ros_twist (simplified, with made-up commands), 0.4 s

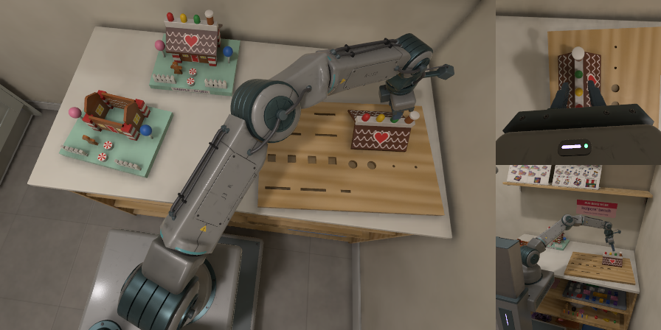R 599 -513 155, 6 -38 -92, -99 -15 0, 36. Base. Camera 144 -149 797, 34 5 -94, 13 -99 0

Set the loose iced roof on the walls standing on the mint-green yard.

twist: {linear: {x: 0.001, y: 0.034, z: -0.029}, angular: {x: 0.08, y: 0.00, z: -0.14}}
gripper: {position: 0.036}
cmd_vel: {linear: {x: 0.000, y: 0.000}, angular: {z: 0.000}}
